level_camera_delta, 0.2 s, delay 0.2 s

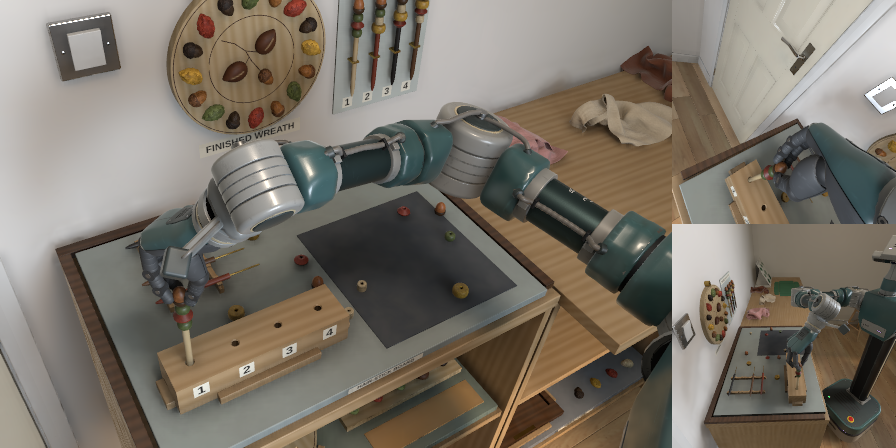R -153 579 511, -1 100 0, -88 0 48, 9, tips 14 34 124, 25 57 125, 6 59 125, -10 43 56, -22 42 51. Base. Camera 785, 3 67 74, 100 -5 0

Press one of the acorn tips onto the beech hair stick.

R500507500500500499491t503517495i497491497m500492497r500500500l500500500 B500500500
